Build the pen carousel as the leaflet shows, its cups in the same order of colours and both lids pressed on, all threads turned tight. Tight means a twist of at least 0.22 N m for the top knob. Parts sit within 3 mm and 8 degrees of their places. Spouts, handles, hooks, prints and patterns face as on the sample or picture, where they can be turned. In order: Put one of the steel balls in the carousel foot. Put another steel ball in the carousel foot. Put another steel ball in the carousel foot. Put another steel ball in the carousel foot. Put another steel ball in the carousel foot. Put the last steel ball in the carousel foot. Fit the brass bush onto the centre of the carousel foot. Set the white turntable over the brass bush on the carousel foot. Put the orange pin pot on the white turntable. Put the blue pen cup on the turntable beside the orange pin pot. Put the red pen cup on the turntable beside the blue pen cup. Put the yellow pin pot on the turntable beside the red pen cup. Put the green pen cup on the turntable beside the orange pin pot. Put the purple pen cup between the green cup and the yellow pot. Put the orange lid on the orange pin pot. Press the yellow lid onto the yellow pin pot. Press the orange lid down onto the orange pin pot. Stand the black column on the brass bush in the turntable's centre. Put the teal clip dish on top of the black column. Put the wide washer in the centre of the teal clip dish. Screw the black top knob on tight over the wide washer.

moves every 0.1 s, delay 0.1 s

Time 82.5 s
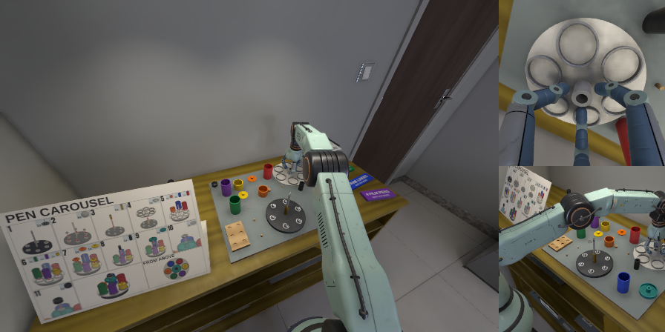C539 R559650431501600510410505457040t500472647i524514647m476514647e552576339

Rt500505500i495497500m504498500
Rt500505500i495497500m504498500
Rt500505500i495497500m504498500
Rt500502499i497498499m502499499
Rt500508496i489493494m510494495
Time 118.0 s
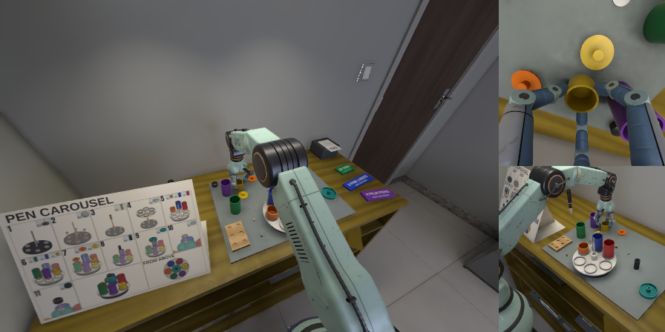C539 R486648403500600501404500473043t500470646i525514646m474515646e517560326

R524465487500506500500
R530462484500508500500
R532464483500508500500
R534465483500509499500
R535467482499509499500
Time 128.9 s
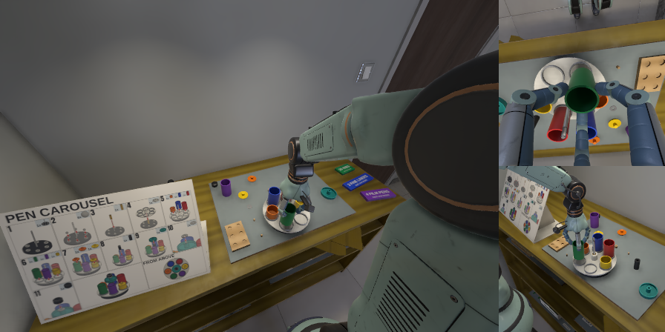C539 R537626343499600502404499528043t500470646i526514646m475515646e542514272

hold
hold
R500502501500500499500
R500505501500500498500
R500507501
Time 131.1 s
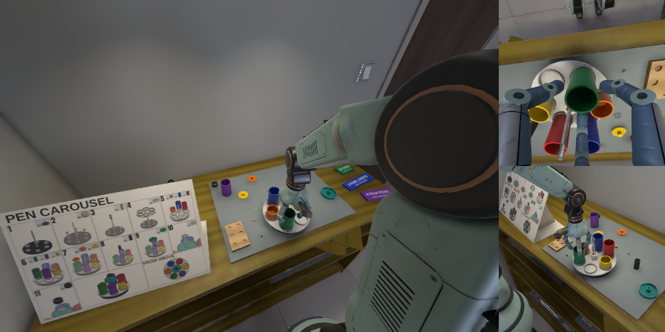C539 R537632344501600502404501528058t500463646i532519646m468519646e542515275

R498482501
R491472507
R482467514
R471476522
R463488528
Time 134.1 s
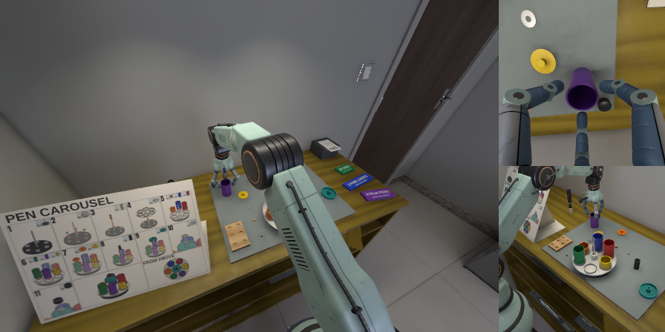C539 R472639394500600500404500528058t500463646i532519646m468519646e511554320

hold
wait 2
Rt500504500i497498500m504497500
hold
Rt500504500i497498500
Rt500504500i497498500m504498500
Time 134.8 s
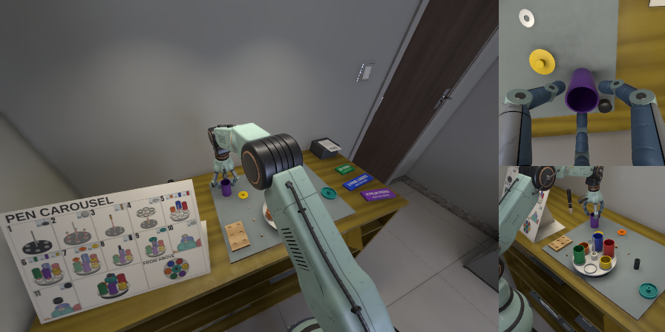C539 R472640394500600500404500528053t500466646i530517646m471517646e511554320

Rt500504500i497498500m504498500
Rt500504500i497498500m504498500
Rt500501500i499500500m501499500
Rt500504498i494497498m506496498
Rt500508497i489493496m511493496
Rt500511496i487492495m514492494
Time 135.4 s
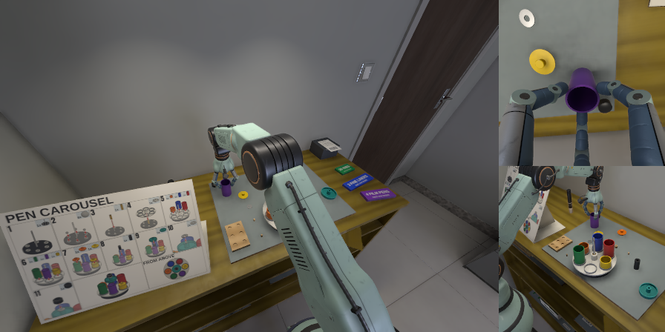C539 R472640394500600500404500528046t500470646i527516646m474515647e511554320

R501495499t500510497
R503487498
R511476494501499500500m512493495
R522467487
R531462481500498500500
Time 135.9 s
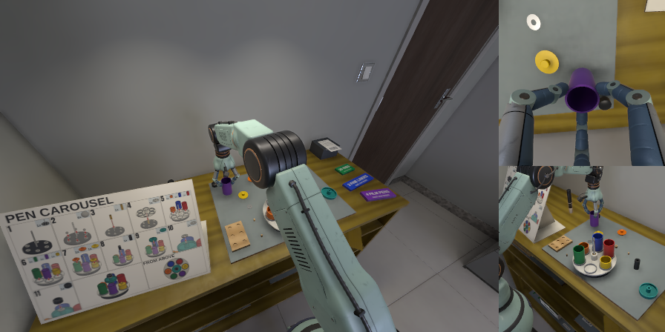C539 R474635392500600501404500528043t500470646i527515646m475514646e513550317

R535465476499497500500
R537470473499497500500
R538474472500497500500
R539476471500498500500
R540478469499498500500
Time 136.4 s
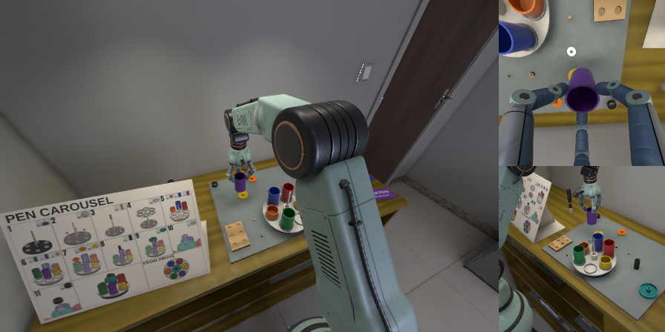C539 R492617380499600502403499523043t500470646i527515646m475514646e525531302

R540480469499497499500
R541482469499497499500
R542483468499497499500
R542485469500497500500
R544487471500497500500
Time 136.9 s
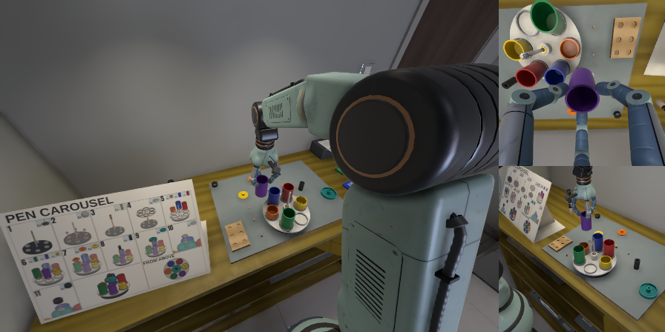C539 R514607362499600502402499518043t500470646i527515646m475514646e537518282

R546490472499497499500
R548495476499497499500
R550502481499496499500
R547515489499496499500
R539530499500496499500
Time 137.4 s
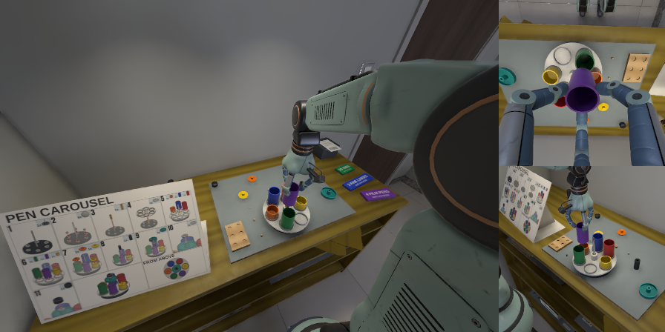C539 R542604348499600502401499511043t500470646i527515646m475514646e543513266

R528540505
R517544506500499500500
R508539504500499500500
R503528502
R501515500
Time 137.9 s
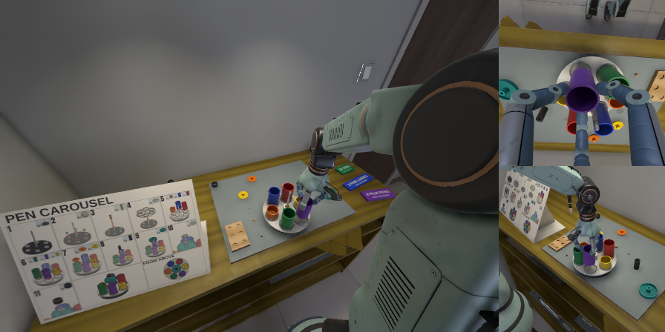C539 R553623349499600501400498508043t500470646i527515646m475514646e545515275

R500506500
hold
hold
hold
R500502500499500499500
R500505500499500498500
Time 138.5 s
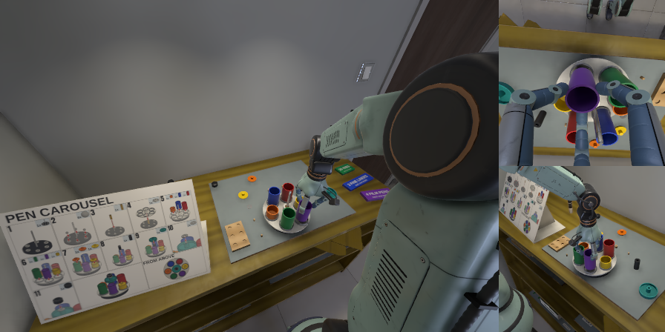C539 R553627349499600502400499508043t500470646i527515646m475514646e545516278

R500507501
R500508500
R500508500
R500507500
hold
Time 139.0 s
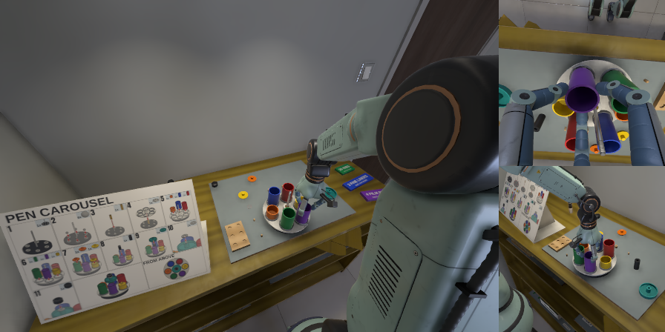C539 R553631350501600501400501508043t500470646i527515646m475514646e545517280

hold
hold
Rt500505499i493496498m506496498
Rt500500501i499500500m501500500
Rt500498500i502501500m498501500
Rt500496499i504502500m497502500
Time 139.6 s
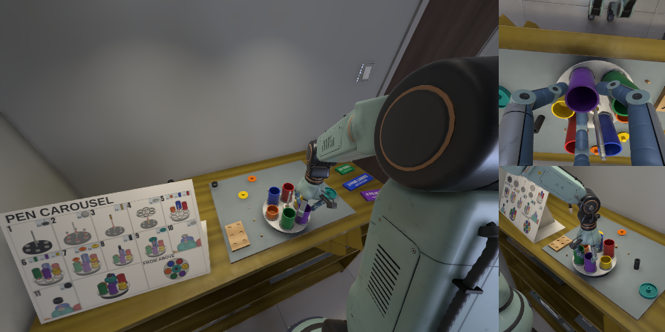C539 R553632350501600501400501508045t500469647i527515646m474515646e545517281

Rt500495499i505503500m494503500
Rt500495500m495503500
hold
hold
R500496500
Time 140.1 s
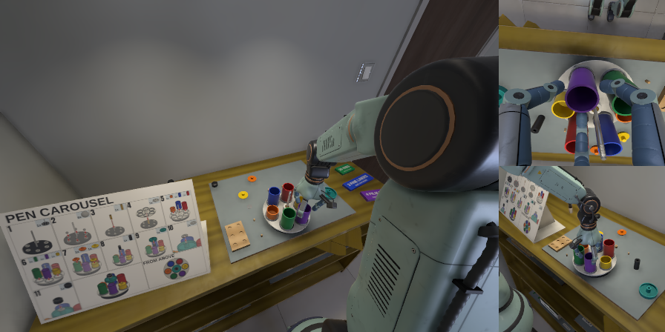C539 R553632350501600501400501508058t500463646i532518646m468518646e545517281

R499487501
R497474504
R493460510
R487457518
R480464528
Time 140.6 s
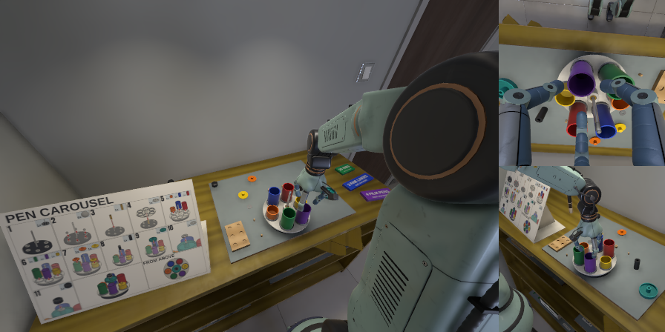C539 R552621352501600501400501508058t500463646i533519646m468518646e544515276

R474477538
R470491543
R469501544
R469508542
R470514542
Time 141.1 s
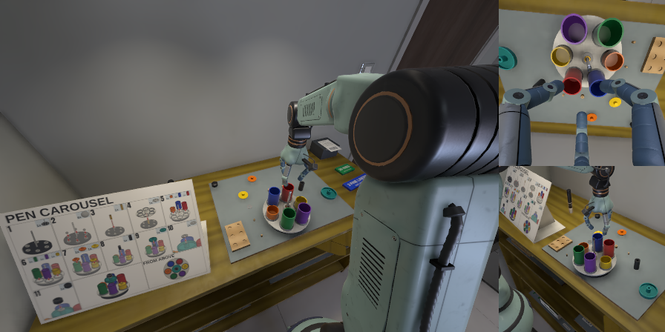C539 R536610373501600500400501508059t500463646i533519646m468518646e541522293

R470519542
R471522541
R472524539501500501500
R473527538
R473529538
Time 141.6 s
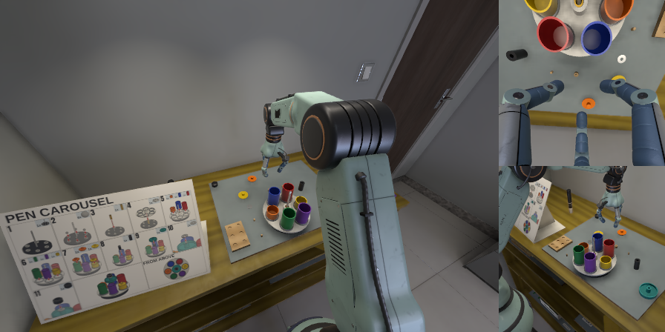C539 R522619393501600500400501508059t500463646i533519646m468518646e535535310

R474531537
R475533535
R477535533
R480535529
R486530521
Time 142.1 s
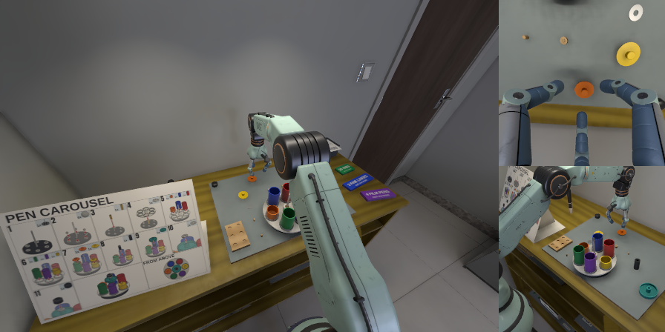C539 R508636412500600500400500508059t500463646i533519646m468518646e528559329

R492522512
R497513505
R499506502
hold
hold
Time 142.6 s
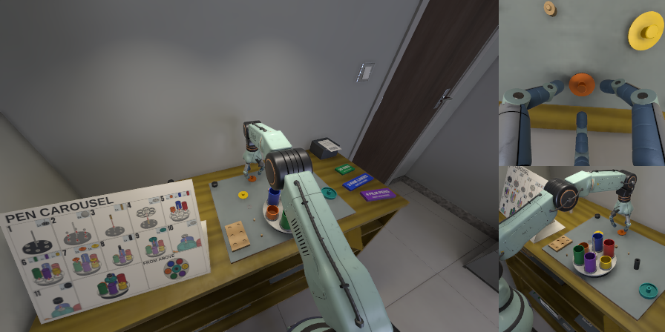C539 R504646419500600501400500508059t500463646i533519646m468518646e525572335

hold
R500504500t500511500i490494500m510495500
R500509500
R500513500t500511500i490494500m510494500
R500513500t500501500i499499500m501499500
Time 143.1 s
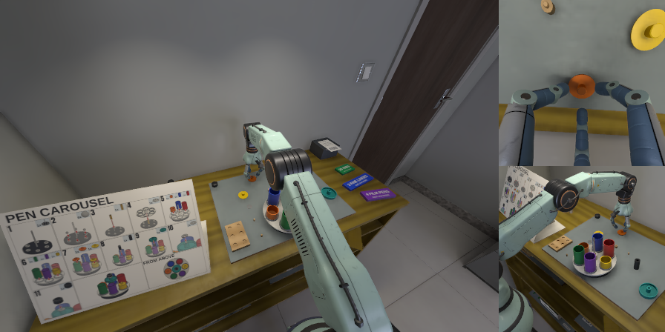C539 R504649419500600501400500508037t500474646i524513646m477514646e525573335

R500510500t500504499i494497498m506496498
R500508500t500504500i496498500m504498500
Rm503498501
Rt500499501i500500501m499500501
R500500500t500504499i494497498m506497498
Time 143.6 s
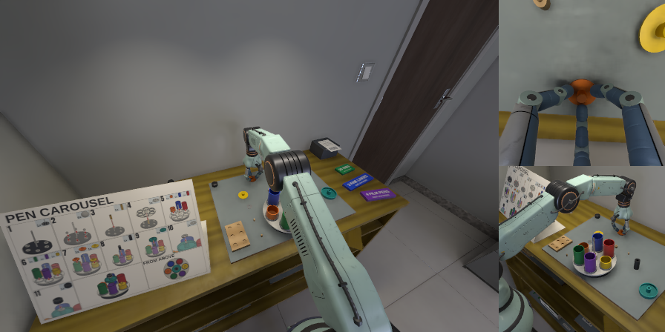C539 R504653419500600501400500508028t500478646i519511646m481511647e525574336

Rt500499500i500501500m501500500
Rt500504499i495497498m505497498
Rt500503501i498499501m502498501
hold
Rt500504500i498499501m502499501
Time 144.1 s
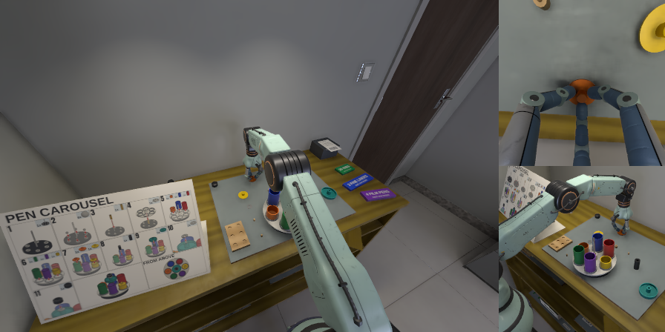C539 R504653419500600501400500508020t500481646i515509646m485508646e525574336

Rt500505500i497498500m504498500
Rt500505500i496498500m504498500
Rt500505500i496498500m504498500
Rt500504498i496497498m505497497
Rt500511493i486491491m515491490
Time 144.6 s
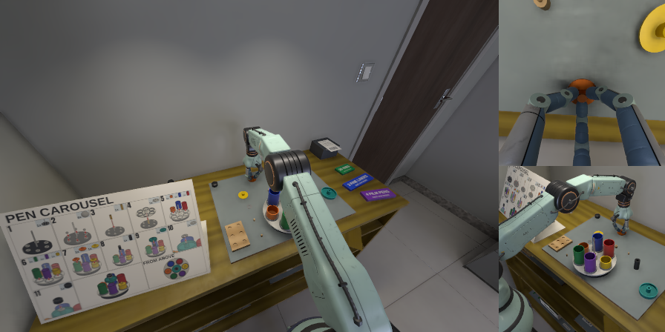C539 R504653419500600501400500508013t500486647i513508647m488507647e525574336

Rt500519489i477486483m524486483
R500499499t500520488i475486482m525486482
R501493497
R502485492m523486483
R504477480
